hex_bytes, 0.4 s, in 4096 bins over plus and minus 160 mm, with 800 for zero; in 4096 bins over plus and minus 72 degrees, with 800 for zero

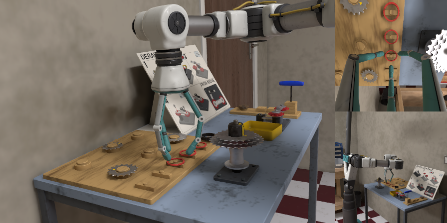R -2 272 739, 0 100 0, 49 0 -87, 50, tips 0 -31 199, 27 16 199, -27 16 199. Camera 322, -2 23 97, 100 7 0

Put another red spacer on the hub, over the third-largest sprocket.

8038068A8800800800B72800800800800800800800800800
